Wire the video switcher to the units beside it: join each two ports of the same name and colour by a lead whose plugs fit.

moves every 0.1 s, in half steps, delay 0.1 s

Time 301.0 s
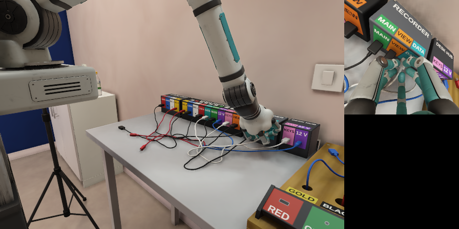C517 R579572420556568547546523414019t500482646i516495645m510514646r489515646l482494646e494440387

R511488509t500504498i495502497m496495497r504495497l506502497
R510488511t500499501i501500501m501501501r500500501l500500501
R512486512l500500501
R512488512
Rt500499500
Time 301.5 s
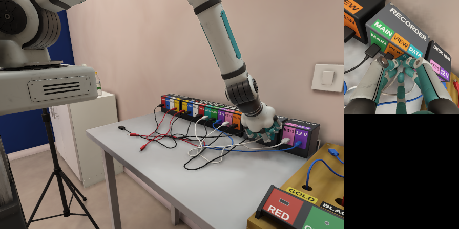C517 R581570421555569547545523414023t500482647i517495647m511514646r485516648l478496648e494440387

Rr506499498l505498498
Rr507498498l507498498
hold
R506496506t500498500i503499500m501502500r507499497l506496498
R499502502t500496500i504499500m502504500r506501497l504495498
R491506495i504499500r506501497l504495497
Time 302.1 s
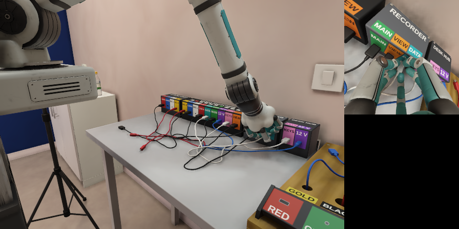C517 R581570422555569547545523414025t500480646i519494647m512516647r486517647l479495647e494440387

R484498488r505501498l503495498
R478482482m501501500l499499500
R476460481r498500501l497502501
R478448482r496500501l497502501
R485452486
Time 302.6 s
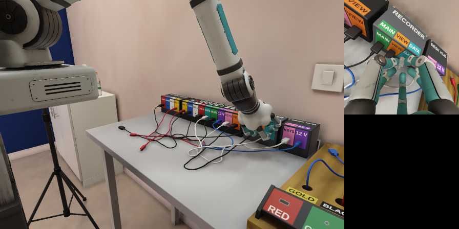C517 R576564418556568548546523414028t500477646i521493647m513518647r489518646l480492646e490433385

R489466491r498500501
R493482496
hold
hold
R497498501498498499500r500501500l498500501
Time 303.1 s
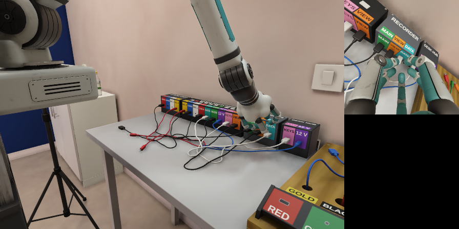C517 R575560417556568547546523414029t500477646i521493647m513518647r487518647l480493646e488429384

R485498502488492497500t500496500i504498500m503503500r497503500l495499501
R469496505475484494500t500494500i505498500m503505500r497505500l494499500
R464496506469480493500t500495500m503504500r497504500
R464496506469478493500
R464496506469478493500
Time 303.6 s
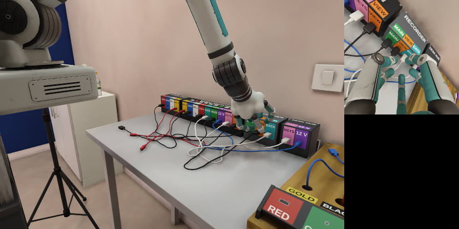C517 R568560418553575540558503419040t500472646i526492647m516522646r484522647l474492646e484425387

R465496504469478493500
R465498504470476496500
R465498504472476497500
R465496504472476497500
R464498506471474499500
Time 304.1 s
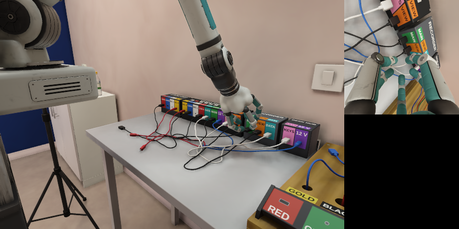C517 R559560419549582530574480436040t500472646i526491647m516523647r484523647l473492646e479420391

R466496505471474499500
R466498505472474500500
R465498504474472501500
R465498504474472501500
R465498504474472501500
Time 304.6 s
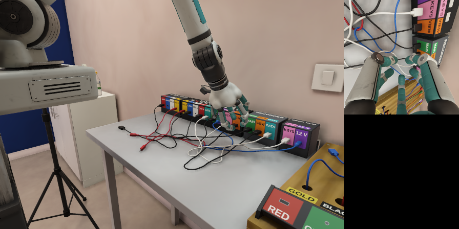C517 R550559420543588520587466463040t500472646i526491647m516523647r484523647l473492646e474416395

R466498505474472501500
R466498505476472502500
R465500504476472502500
R465500504476470504500
R465498504475470506500
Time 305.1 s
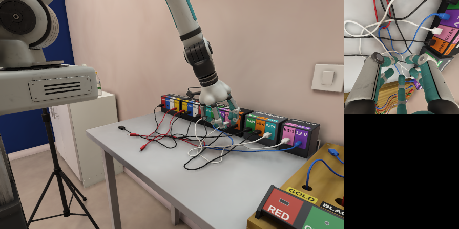C517 R541559421538592509592462496040t500472646i526491647m516523647r484523647l473492646e470413399

R465498504477470507500
R465500504479470508500
R467500504479470508500
R467498504479470508500
R467498504479468508500
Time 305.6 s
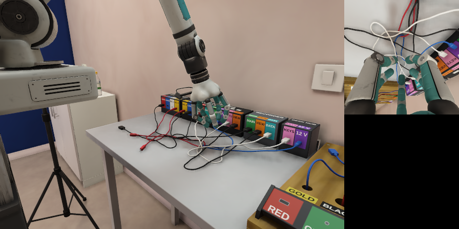C517 R533559422530595499591471529040t500472646i526491647m516523647r484523647l473492646e466412402

R466498505479468508500
R467498504479470511500
R467498504481470512500
R467498504481468512500
R467498504481468512500
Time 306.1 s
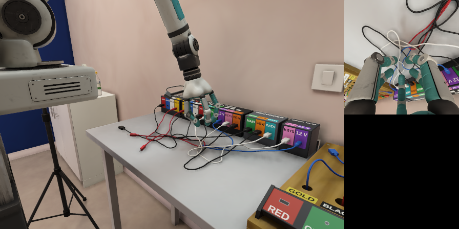C517 R524559423523597489580487558040t500472646i526491647m516523647r484523647l473492646e463411406

R467498504483470513500
R467500504483470513500
R468498502483468513500
R468498502483468516500
R468498502485470517500
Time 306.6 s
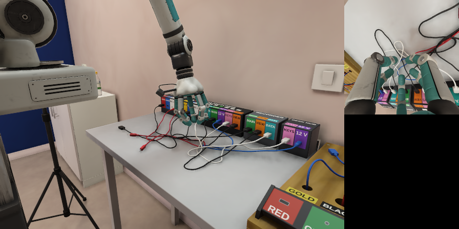C517 R515559424516597479560507579040t500472646i526491647m516523647r484523647l473492646e461411409

R469500505485470517500
R469500505485470517500
R469498505484470518500
R468498502486470520500
R468500502488470521500
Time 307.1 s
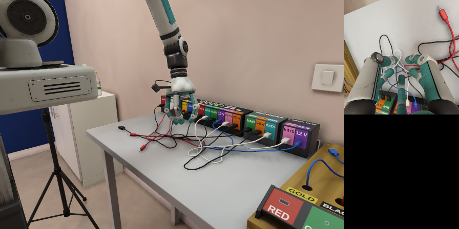C517 R508559426508595470536525590040t500472646i526491647m516523647r484523647l473492646e460412413

R468500502488470521500
R470498503488470521500
R470498503489472522500
R468498502488472523500
R468498502490472524500
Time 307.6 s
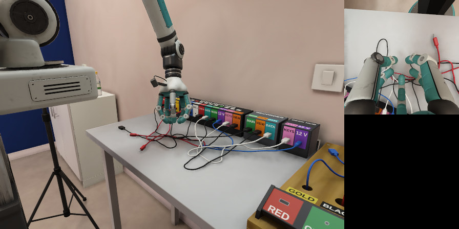C517 R498559427498591459501541591040t500472646i526491647m516523647r484523647l473492646e460414418

R470500503490472524500
R470500503490472524500
R470500503492474525500
R470500503492474528500
R470502503492474528500
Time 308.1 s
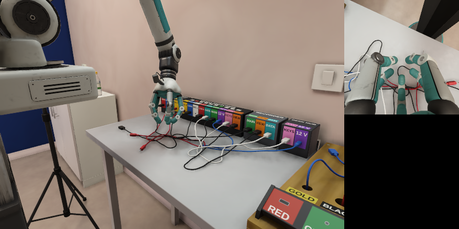C517 R491559428490587451472545585040t500472646i526491647m516523647r484523647l473492646e460416422

R470506503492474528500
R471508501492476528500
R474510501492478528500
R476512502493478531500
R476516502493478531500
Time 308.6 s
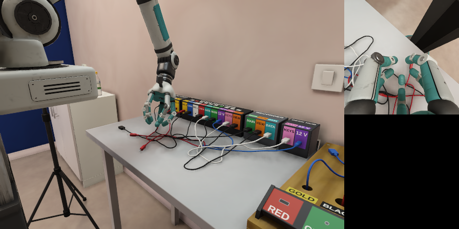C517 R482561429479578441440538570040t500472646i526491647m516523647r484523647l473492646e462423430

R476520502495480532500
R478520501495482532500
R482520499496484530500
R489512498499492518500
hold
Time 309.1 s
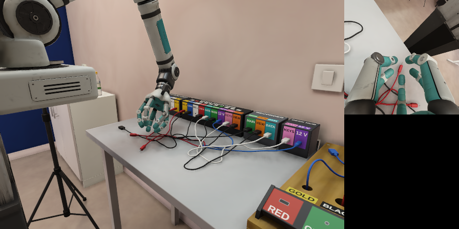C517 R477566429470568434422523559040t500472646i526491647m516523647r484523647l473492646e465432436

R499498497500500500500
hold
R499500497
R488504493500496500500
R475512487500492500500
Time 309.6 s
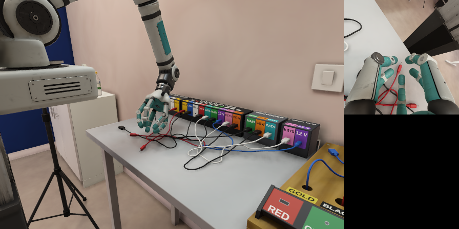C517 R476566429470568433422523558040t500472646i526491647m516523647r484523647l473492646e465432436

R465526484500490500500
R465538484500488500500
R477548488
R491550495
R499540497
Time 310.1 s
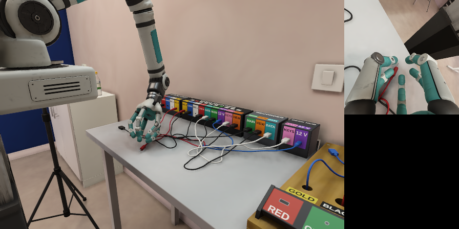C517 R470577426475568431418523552040t500472646i526491647m516523647r484523647l473492646e464439442

R501526498
R499512497
R499506497t500501500i498501500m499499500r501498500l501500500
R500504500t500505500i494502500m497496500r502496500l503501501
R502506501t500508500i491503500m495493500r504494501l506503501
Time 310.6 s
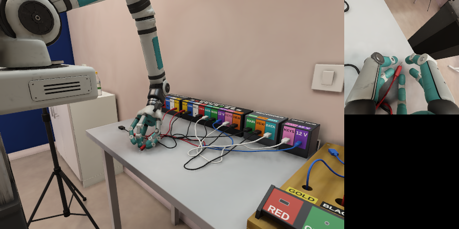C517 R470581427475568431418523552036t500473646i525492647m516522647r486521646l476491646e465442443

R502506501t500510500i489503499m494491500r505492500l508504500
R502506501t500511500i489504499m493490500r505491500l509505500
R499504502t500510500i494502499r500497500l505503500
R500504500t500505500i495502500r497501500l497501500
Rt500500499i499500500m498498499r499496499l501504499
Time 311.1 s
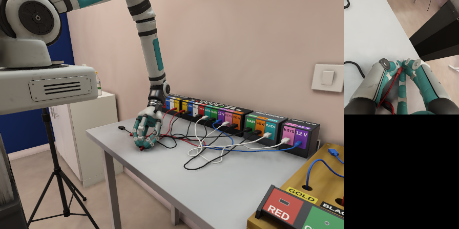C517 R470582428475568431418523552012t500488647i513496647m508511647r493515646l485491647e465443444

Rt500502498i495502497m497495496r502492497l505505497
Rt500505496i491503494m494492494r505488495l510507495
Rt500506497i491503494m494492494
Rt500502499i496502498m498497498r501492497l505506497
Rt500499500i499501499m500499499r499495498l502505498
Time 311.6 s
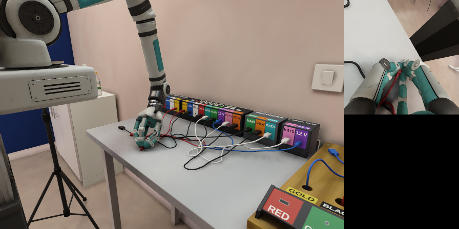C517 R470583428475568431418523552008t500489645i510497645m506508645r495514646l487492646e465444444

hold
Rm499499499l502505498
R502500497t500501500i498501499r500494498
hold
hold
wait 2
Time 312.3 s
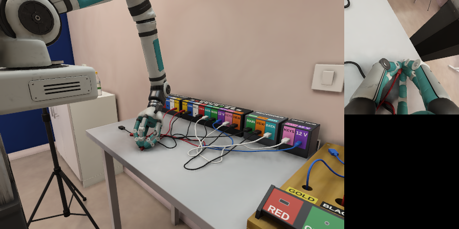C517 R470582428475568431418523552010t500488645i511496645m506509645r494514646l487492646e465444444

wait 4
R499482497503500499500
R499464497504500498500
R499452497505506491500
R499452497508514484500
R501460498510522480500
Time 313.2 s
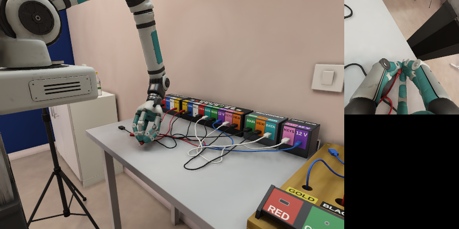C517 R470574428477572435422526557010t500488645i511496645m506509645r494514647l486492646e462434439

R501468498511526478500
R503472499509528477500
R502474501510528476500
R502474501512528477500
R503474502511530478500
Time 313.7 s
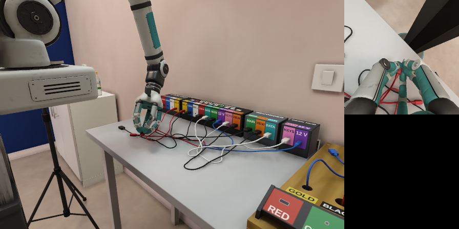C517 R471567429479583448445534576010t500488645i511496645m506509645r494514647l486492646e458421430

R505474503511530478500
R504476505511530478500
R504476505512530479500
R506476506512530479500
R508476507511530481500
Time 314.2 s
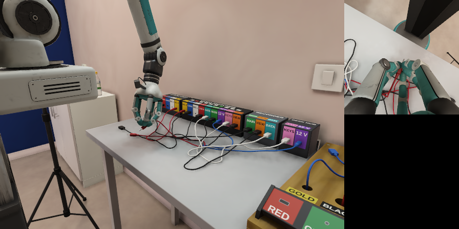C517 R472561431484591463475533591010t500488645i511496645m506509645r494514647l486492646e453412421

R506478509513530482500
R506480509513530482500
R508480510513530482500
R509482512513532482500
R511484513515532483500
